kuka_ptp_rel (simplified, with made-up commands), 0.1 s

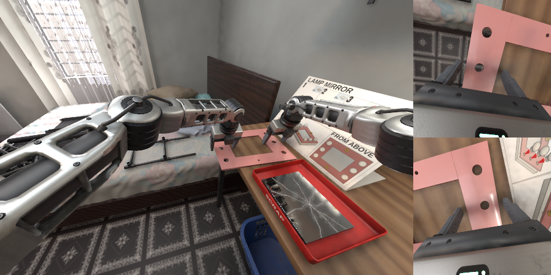R joints 92 21 -112 36 -70 61 -4, 674 -254 792, 28 8 -96, 28 -96 0, 90. L joints 93 -8 -112 43 92 -70 68, 605 -16 792, 28 8 -96, 28 -96 0, 90. Torso joints 288. Base. Head 6 36. Camera 127 9 1178, 81 8 -58, 10 -100 0

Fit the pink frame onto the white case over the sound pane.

R: PTP_REL {A1 -0.25, A2 -0.07, A3 0.03, A4 -0.23, A5 0.02, A6 -0.14, A7 -0.15}
L: PTP_REL {A1 -0.24, A2 -0.10, A3 -0.03, A4 -0.19, A5 -0.11, A6 0.12, A7 -0.01}
